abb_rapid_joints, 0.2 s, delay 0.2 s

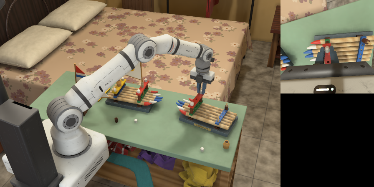R joints 28 61 58 1 61 -24, 691 -329 127, 1 1 -100, -6 -100 -1, 15. Torso joints 567. Camera -648 -779 1154, 69 42 -59, 48 -87 -6
MoveAbsJ [27.7,61.2,57.7,0.6,61.0,-24.4], vmax, fine, tool0;
g_MoveTo 15.0;
Set_torso [567.2];

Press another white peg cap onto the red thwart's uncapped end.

MoveAbsJ [27.7,61.2,57.3,0.6,61.4,-24.3], vmax, fine, tool0;
g_MoveTo 30.0;
